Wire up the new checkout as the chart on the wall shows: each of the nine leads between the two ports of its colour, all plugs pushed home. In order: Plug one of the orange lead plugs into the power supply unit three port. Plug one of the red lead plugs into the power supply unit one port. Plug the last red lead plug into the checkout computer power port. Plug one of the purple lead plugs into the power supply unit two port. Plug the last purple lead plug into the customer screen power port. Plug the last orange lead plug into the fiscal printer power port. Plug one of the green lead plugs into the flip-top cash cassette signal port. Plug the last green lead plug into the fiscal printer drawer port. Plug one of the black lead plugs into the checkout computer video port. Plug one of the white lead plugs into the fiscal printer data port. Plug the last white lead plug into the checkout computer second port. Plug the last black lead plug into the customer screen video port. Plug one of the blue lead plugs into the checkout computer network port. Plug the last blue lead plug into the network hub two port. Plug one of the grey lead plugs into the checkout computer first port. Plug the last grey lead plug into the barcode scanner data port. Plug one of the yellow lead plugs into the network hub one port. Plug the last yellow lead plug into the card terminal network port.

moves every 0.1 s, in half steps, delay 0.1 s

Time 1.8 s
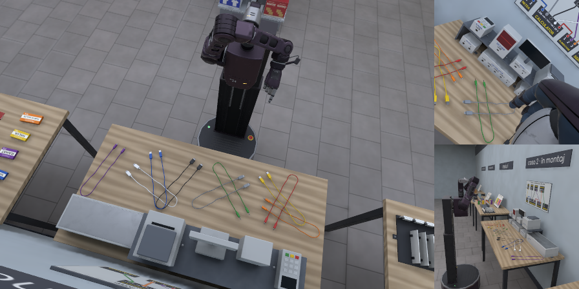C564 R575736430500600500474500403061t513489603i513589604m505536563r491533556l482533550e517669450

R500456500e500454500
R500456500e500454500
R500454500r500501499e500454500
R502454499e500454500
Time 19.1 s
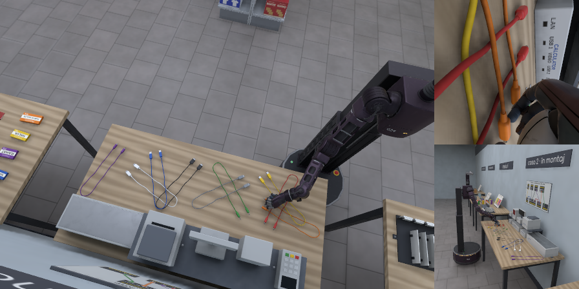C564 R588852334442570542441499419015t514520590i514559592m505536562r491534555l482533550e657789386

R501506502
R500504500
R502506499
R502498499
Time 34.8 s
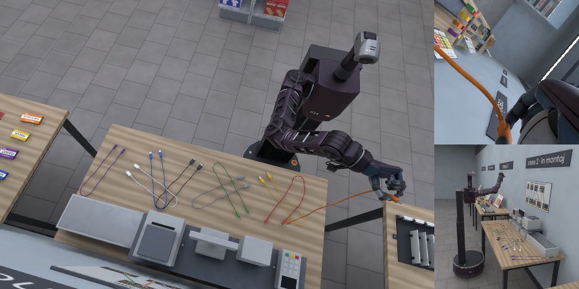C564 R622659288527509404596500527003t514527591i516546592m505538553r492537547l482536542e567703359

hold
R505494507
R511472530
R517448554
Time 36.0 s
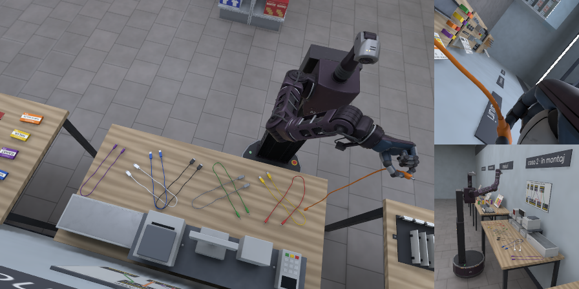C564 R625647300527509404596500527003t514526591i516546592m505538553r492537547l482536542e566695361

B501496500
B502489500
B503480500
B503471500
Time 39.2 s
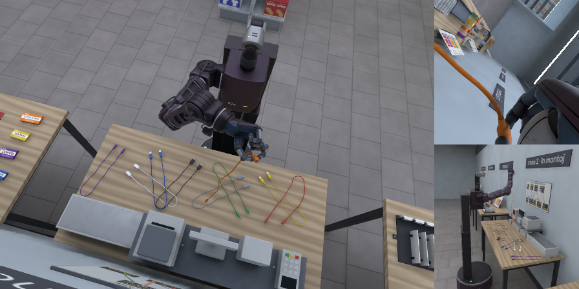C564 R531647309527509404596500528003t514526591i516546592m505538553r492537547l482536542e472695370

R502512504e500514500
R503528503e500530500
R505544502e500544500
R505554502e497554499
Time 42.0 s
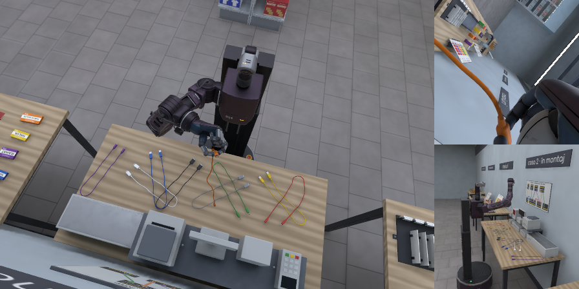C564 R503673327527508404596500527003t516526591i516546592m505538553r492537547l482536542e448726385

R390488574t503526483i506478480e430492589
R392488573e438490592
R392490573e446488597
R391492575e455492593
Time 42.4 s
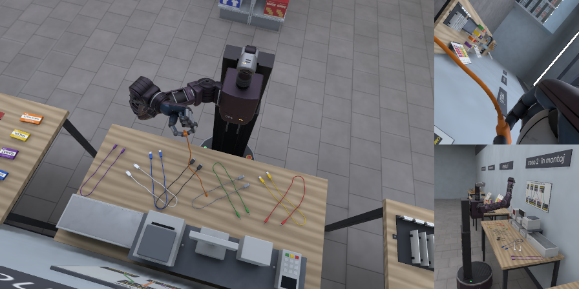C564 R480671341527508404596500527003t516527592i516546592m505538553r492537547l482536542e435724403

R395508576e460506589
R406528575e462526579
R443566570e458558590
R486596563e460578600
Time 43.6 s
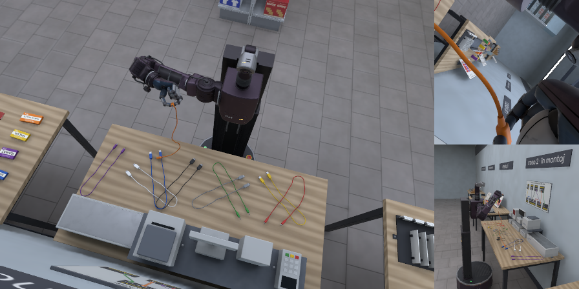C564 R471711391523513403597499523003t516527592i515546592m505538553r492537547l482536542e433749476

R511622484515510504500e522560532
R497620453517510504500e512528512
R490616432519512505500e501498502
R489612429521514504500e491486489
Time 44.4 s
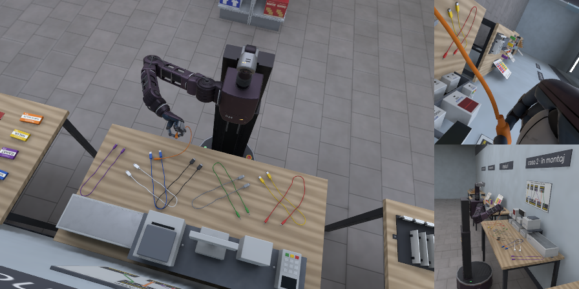C564 R469758373506536407600499506003t516527592i515546592m505538553r492537547l482536542e431752473

R485610424520516502500
R485610424520516502500
R485610424520516500500
R485610424520516500500
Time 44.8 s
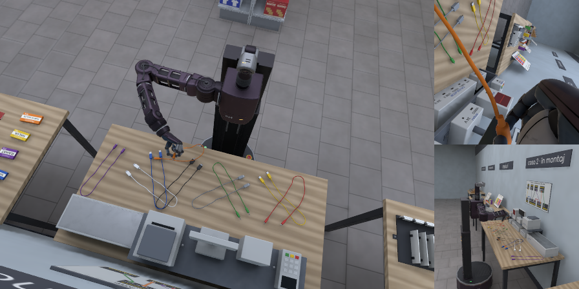C564 R465780358497548412600499496003t516527592i515546592m505538553r492537547l482536542e425749457

R485610424520516500500
R486612421519516498500
R487610420517514499500
R490610422517512499500
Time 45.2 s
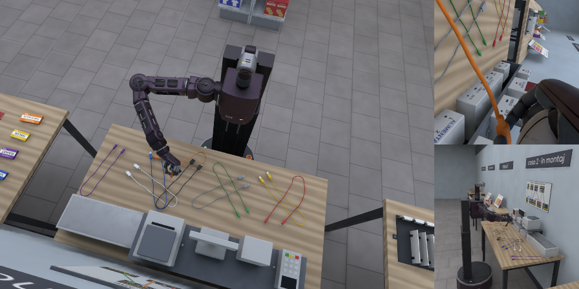C564 R461802344489559420599499486003t516527592i515546592m505538553r492537547l482536542e423754437

R496608419514512498500
R503604416512512497500
R513600414510510498500
R518592416508508499500e543562407
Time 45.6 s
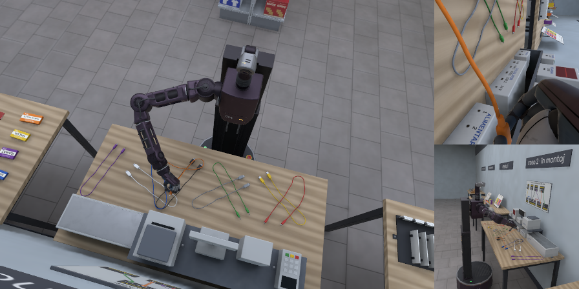C564 R460824328484567427598500479003t516527592i515546592m505538553r492537547l482536542e428765417

R522576430506506499500t501526481e544556425
R520556446
R513532468
hold
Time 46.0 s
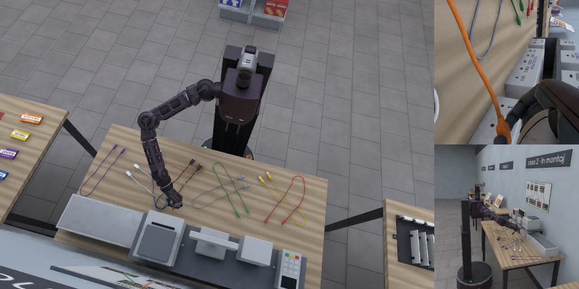C564 R463838315483570430597500476003t515527592i515547592m505538553r492537547l482536542e435775406

R504500498t501524483i505478481
Rt500520487i504481485m500500499r500500499
Rt499515491i503485489
Rt500513493i502487491
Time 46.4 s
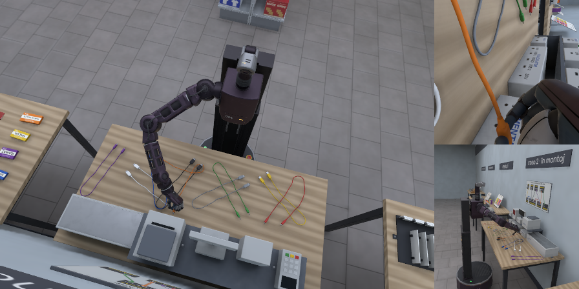C564 R463839314482570430597500476003t514527591i516547593m505538552r492537547l482536542e435775406

hold
R501498497
hold
R502498499
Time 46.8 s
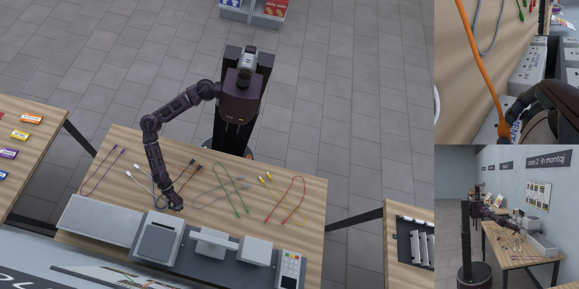C564 R463838314482569430597500476003t513527591i517547593m505538552r492536546l482536542e435775405

hold
hold
R500514496
R498532490502498499500
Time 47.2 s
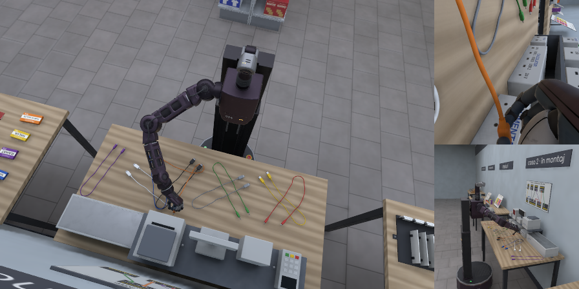C564 R463839314482569430597500476003t513527591i517547593m505538552r492536546l482536542e436776405

R495542485t503513494m500500501
R496540480503498501500
R497526477503498501500
R497512477
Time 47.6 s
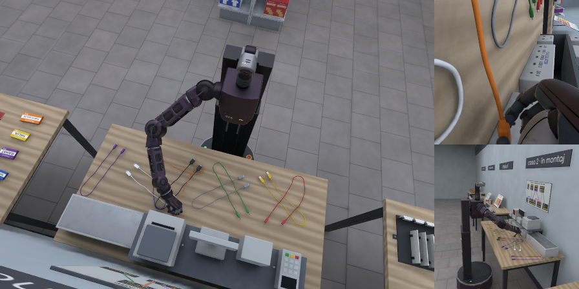C564 R462847310484571431597500477003t513527591i517547593m505538553r492536546l482536542e442784402

R497504482
R497500488
R499500494
R499498494
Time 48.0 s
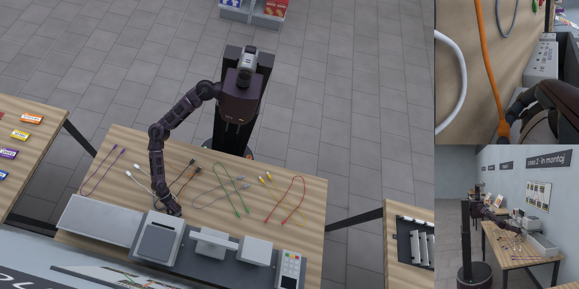C564 R461848307484571432597500478003t513527591i517547593m505538553r492536546l482536542e444785399

R499498494
R499496494
R499498494
R498498494
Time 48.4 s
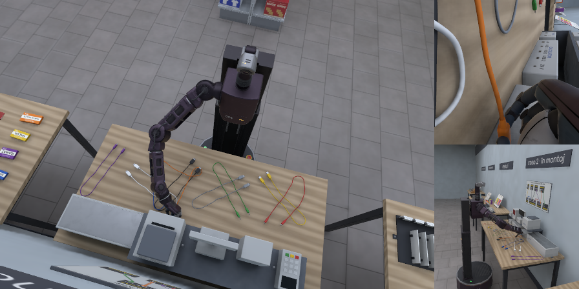C564 R461848306484571432597500478003t514527591i517547593m505538553r492536546l482536542e445785398

Rt503515492i502485489r500500501
Rt504518490i503483487
Rt504520488i503481484
Rt505522486i505479482
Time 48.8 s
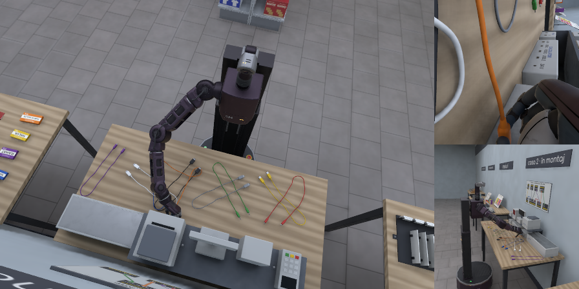C564 R461848305484571432597500478003t514527591i516547592m505538553r492536547l482536542e446786398

Rt505524484i506478480
R497498497t505525483i506477479
R495496493
R495496489
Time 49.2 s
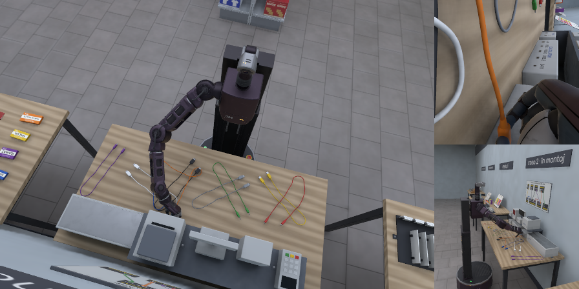C564 R461848305484571432598500478003t514527591i516547592m505538553r492536547l482536542e446786397

R494496487
R494498485
R491498484
R491498484
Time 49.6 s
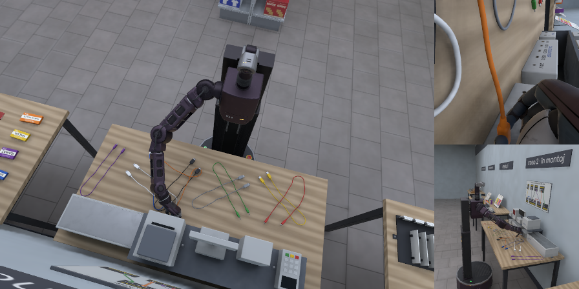C564 R461847304485571432598500478003t516527591i516547592m505538553r492536547l482536542e447786396

hold
hold
R492498486
R493498483
R495498483
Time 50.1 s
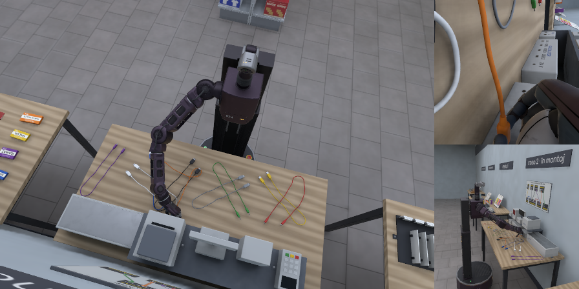C564 R461847304485571432598500478003t517527591i516547592m505538553r492536547l482536542e448786395

R495500483
hold
hold
hold
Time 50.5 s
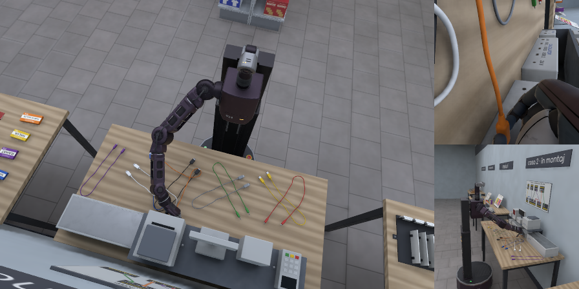C564 R461847303484571432598500478003t518527591i515547592m505538553r492536547l482536542e448786395

R498498496t500514493i503486492
R502498504t500501500i500499500
R502498504t500498500i500502500
R502498504t500495500i500504500
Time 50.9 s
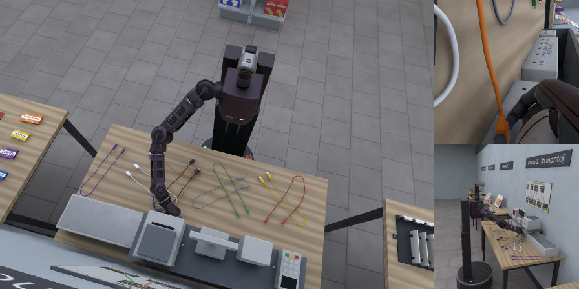C564 R461847303484571431597500478003t518527591i515547592m505538553r492536547l482536542e447786396

Rt499490499i499512499m500499502r500500501l500499501
R502492506t497491499i498513499m500500505r500498505l500499502e492490501
R508472523t497497499i499508499m500500505r500499503l501498505e466470521
R512448549t498501500m500500505r500498505l500499503e438448544
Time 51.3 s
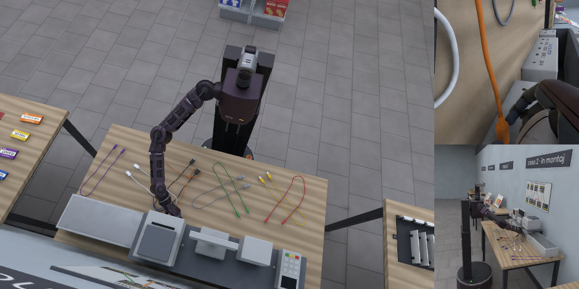C564 R461846304484571432597500477018t516517590i514559591m505537556r492535550l482535543e444783397

R522434586i500499500m500499504r500499504l501499505e422424566
R529430612t499501500m500499504e423404575
R532444615
R533460601r500500501
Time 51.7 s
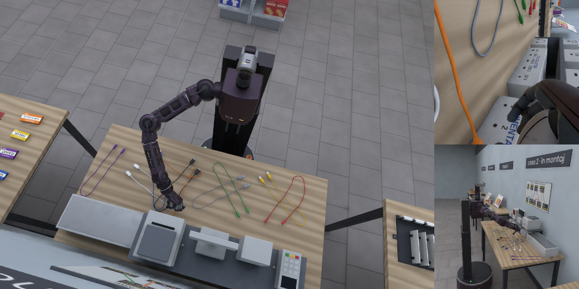C564 R464834321483571431597501477016t514519590i514559591m505537561r492534554l482533549e430766410

R531470587m500500501r500500501l500500501
R525474578
R519482564
R511490536
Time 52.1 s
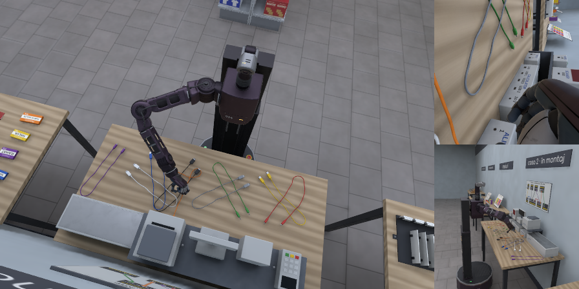C564 R469829338484571431597500477016t514520590i514559591m505537562r492534555l482533550e427751414

hold
hold
hold
hold
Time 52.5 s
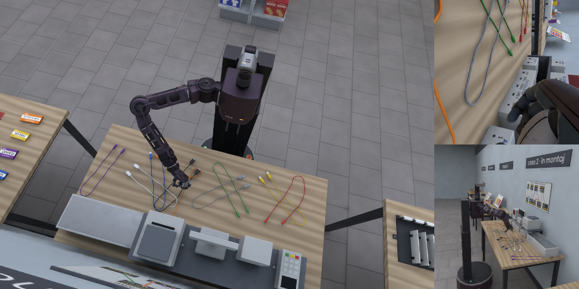C564 R470828340484571431597500477016t514520590i514559591m505537562r492534555l482533550e427750414

hold
R503496501
R503484501e500490504
R503468501e499470503
R503452501e499454503
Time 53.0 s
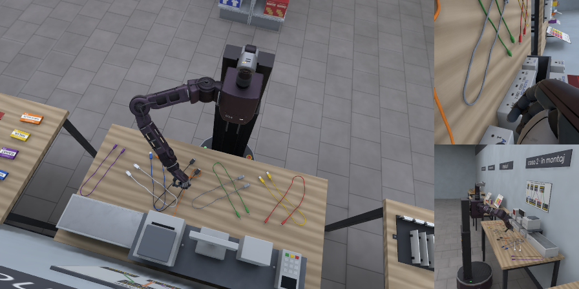C564 R470825340484571432597500477016t514520590i514559591m505537562r492534555l482533550e427747414

R504444500e499448503
R503444501e499448503
R503454501e499456503
R502468499e501472502
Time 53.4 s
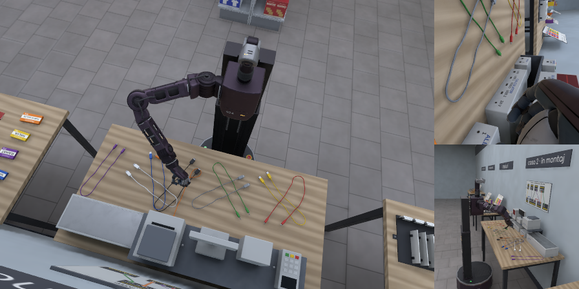C564 R470814341484571431597500477016t514520590i514559591m505537562r492534555l482533550e427737414

hold
hold
hold
hold
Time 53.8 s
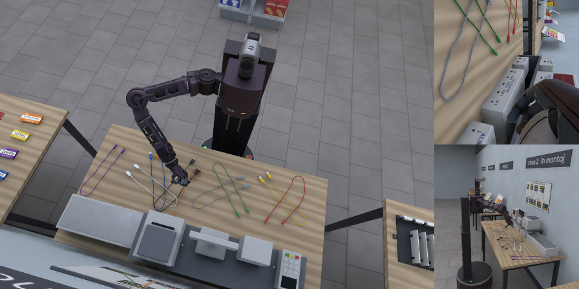C564 R470813340484571431597500477016t514520590i514559591m505537562r492534555l482533550e427735414

hold
B501502500
B504510500
B509523500
B513537500
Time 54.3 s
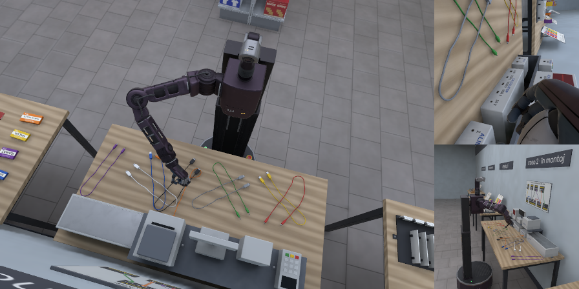C564 R471813339484571431597500477016t514520590i514559591m505537562r492534555l482533550e431735411

B517548499
B520554499
B521556499
R499500503 B520555500
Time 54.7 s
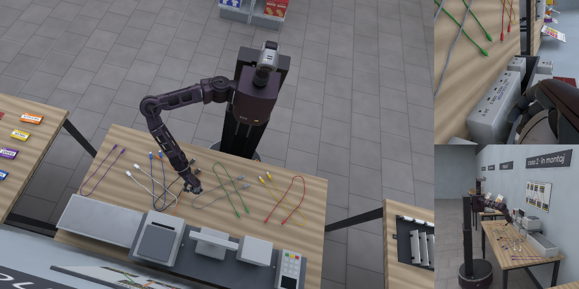C564 R491813327484571431597500477016t514520590i514559591m505537562r492534555l482533550e450735399

B519550500
B515541500
B511528500
B506515500
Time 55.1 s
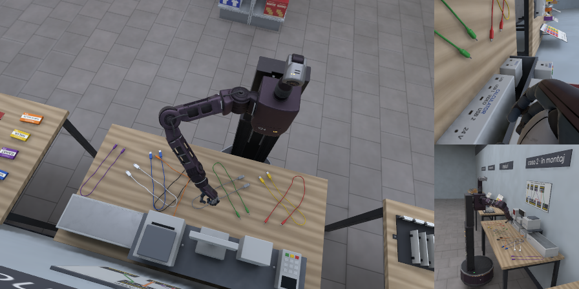C564 R510813314483571432597501477016t514520590i514559591m505537562r492534555l482533550e466735389

hold
hold
hold
hold
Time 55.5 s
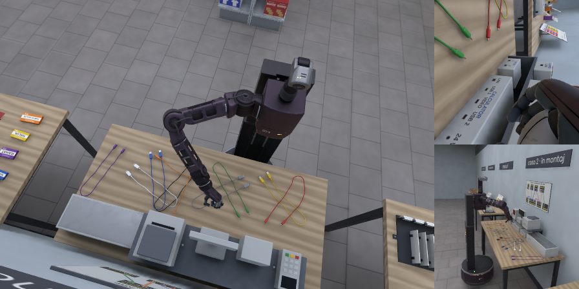C564 R510813314484571431597500477016t514520590i514559591m505537562r492534555l482533550e467735388

hold
hold
hold
hold
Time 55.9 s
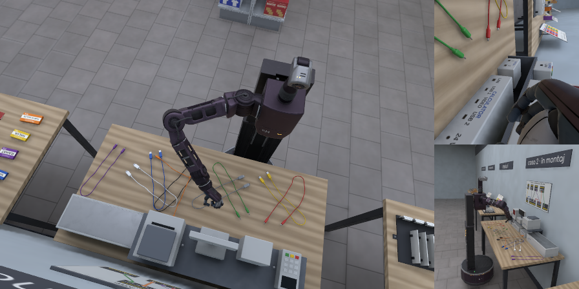C564 R510813314484571432597500477016t514520590i514559591m505537562r492534555l482533550e467735388

B499501500
B495505500
B486514500
B477523500
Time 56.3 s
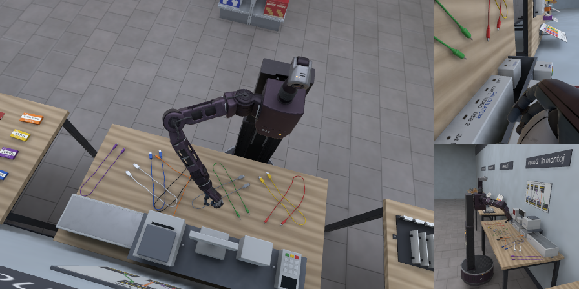C564 R511813314484571432597500477016t514520590i514559591m505537562r492534555l482533550e470735390

B469532500
B463538500
B458543500
B455545500
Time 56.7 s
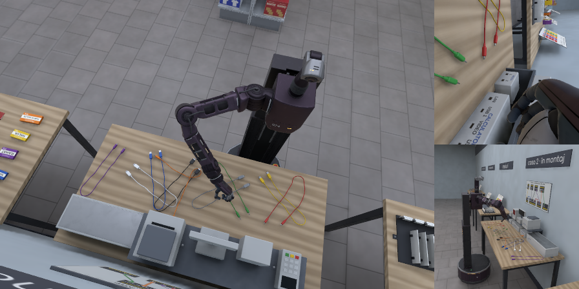C564 R529813325484571431597500477016t514520590i514559591m505537562r492534555l482533550e489735401

B455545500
B457543500
B461539501
B467534501
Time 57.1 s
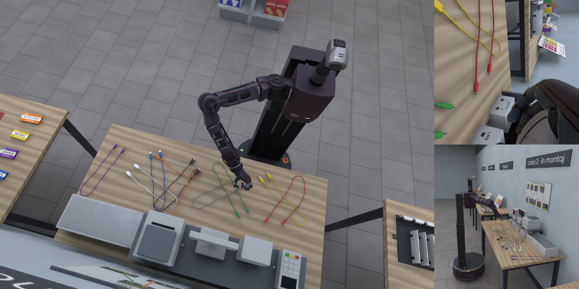C564 R552813340484571431597500477016t514520590i514559591m505537562r492534555l482533550e511735415

B474526500
B483517499
B492509500
hold
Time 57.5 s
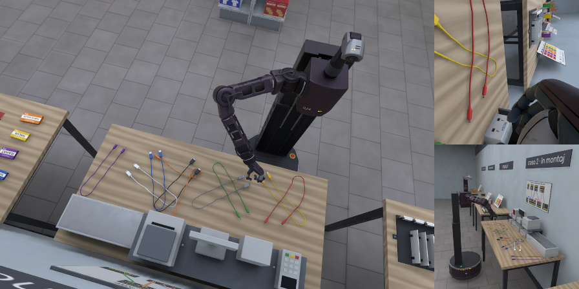C564 R564812347484571431597500477016t514520590i514559591m505537562r492534555l482533550e521735421

hold
hold
hold
hold
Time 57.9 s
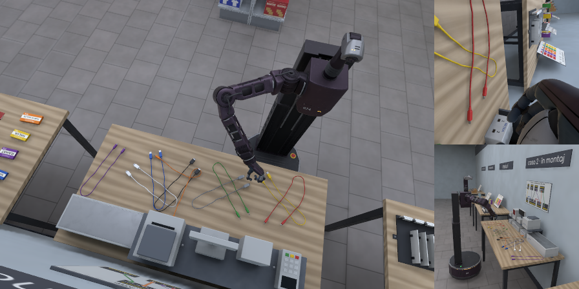C564 R564813346484571432597500477016t514520590i514559591m505537562r492534555l482533550e521735420

R519510474500506500500e514504461
R532526443498514501500e531508421
R550540413498524501500e555514385
R559546398498532501500e577524371
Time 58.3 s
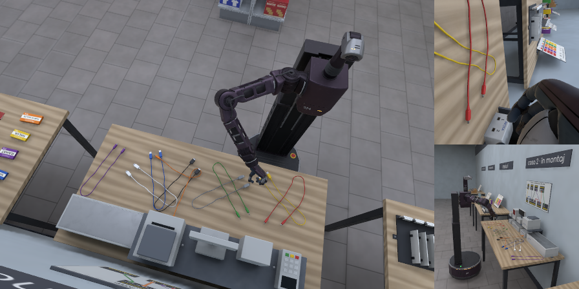C564 R568816339480571432596500471016t514520590i514559591m505537562r492534555l482533550e527736407

R562552392499538503500e598530368
R561556393499542503500
R556560404497538503500
R550564415496530502500e609558429
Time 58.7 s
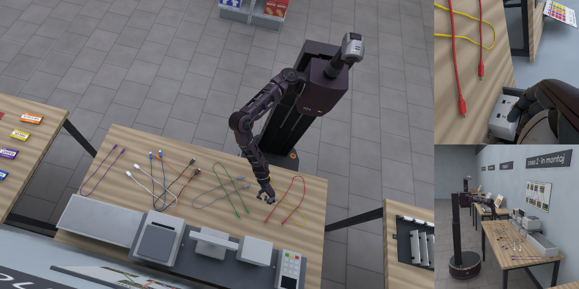C564 R578827318463570439586501448016t514520590i514559591m505537562r492534555l482533550e547744384

R539560435498518501500e592556451
R528548455498510501500e564550477
R515528478e532534493
Re509514500
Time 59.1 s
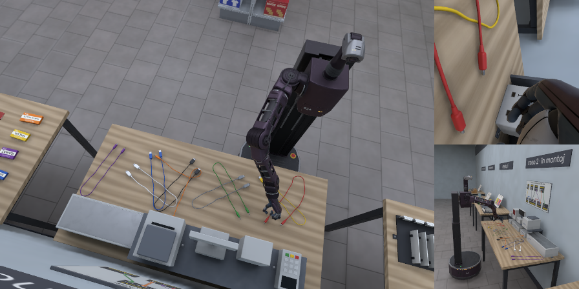C564 R585838306455569443579500439016t514520590i514559591m505537562r492534555l482533550e561754377

hold
hold
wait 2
R501500502
hold
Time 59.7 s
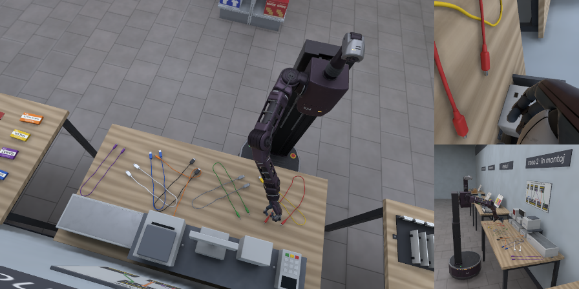C564 R585839306455569443579500439016t514520590i514559591m505537562r492534555l482533550e561754377

hold
hold
R503518501
R502538499e506548515
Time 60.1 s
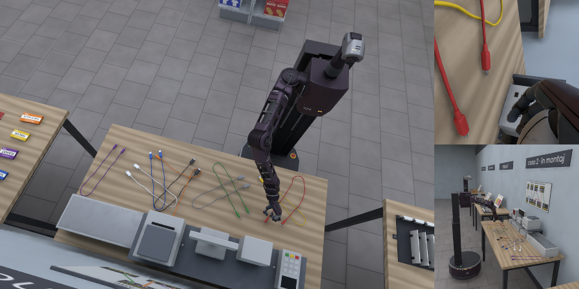C564 R585840306455569443579500438016t514520590i514559591m505537562r492534555l482533550e561755377

R502552499499500498500e508568523
R500554500e511568526
R500546500e515556520
R501534502500500500500e514540513
